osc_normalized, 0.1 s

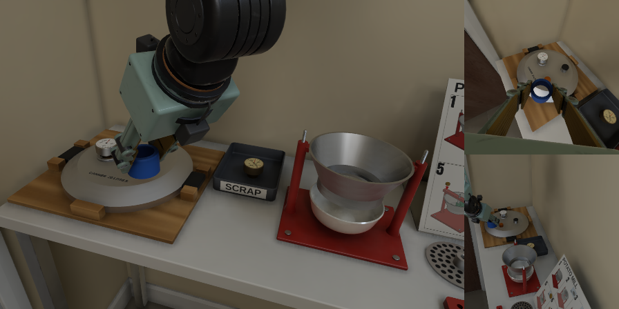R 691 -455 121, 52 -36 -77, -57 -82 0, 56. Camera 421 -17 425, 21 -84 -51, -96 -27 6

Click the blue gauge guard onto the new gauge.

[0.128, -0.078, 0.014, 0.004, -0.003, 0.015, 0.48]
